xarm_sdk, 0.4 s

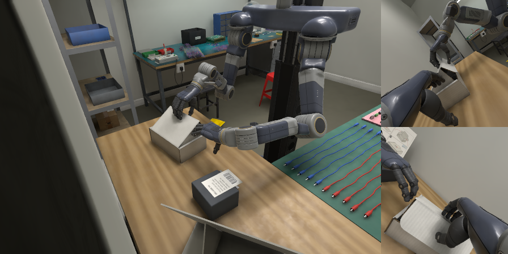R 543 -54 138, 33 7 -94, 92 20 34, 43, tips 14 18 125, 21 76 125, 4 75 125, -13 72 122, -27 73 109. L 540 115 93, 7 -49 -87, -11 86 -49, 89, tips 15 6 125, 21 -99 126, 4 -99 126, -13 -99 122, -28 -99 105. Base. Camera 956 724 637, -41 -74 -54, -84 53 -7
right.set_servo_cartesian([543.1, -53.8, 137.8, 160.1, -0.1, 102.1])
right.set_gripper_position(381)
right.move_thumb(14.5, 17.5, 124.6)
right.move_index(21.2, 75.8, 125.5)
right.move_middle(4.4, 75.4, 124.9)
right.move_ring(-12.5, 71.8, 121.7)
right.move_little(-27.3, 72.9, 108.9)
left.set_servo_cartesian([540.5, 115.0, 93.3, -150.6, 0.3, -172.2])
left.set_gripper_position(791)
left.move_thumb(15.0, 5.6, 124.6)
left.move_index(21.3, -99.0, 125.5)
left.move_middle(3.7, -98.6, 125.5)
left.move_ring(-12.8, -99.1, 121.9)
left.move_little(-27.6, -99.0, 105.2)
base.move(0.0, 0.0, 0.0)

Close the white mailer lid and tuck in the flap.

right.set_servo_cartesian([543.4, -53.8, 137.3, 160.0, -0.1, 102.1])
right.set_gripper_position(361)
right.move_thumb(15.5, 19.4, 124.6)
right.move_index(21.2, 75.8, 124.5)
right.move_middle(4.5, 74.7, 124.9)
right.move_ring(-12.5, 70.6, 121.6)
right.move_little(-27.2, 73.3, 108.9)
left.set_servo_cartesian([548.2, 106.3, 76.5, -146.3, 0.1, -172.4])
left.set_gripper_position(790)
left.move_thumb(15.1, 5.5, 124.6)
left.move_index(21.3, -98.9, 125.5)
left.move_middle(3.7, -98.0, 125.5)
left.move_ring(-12.7, -99.3, 121.8)
left.move_little(-27.6, -98.6, 105.3)
base.move(-0.1, -0.1, 0.0)
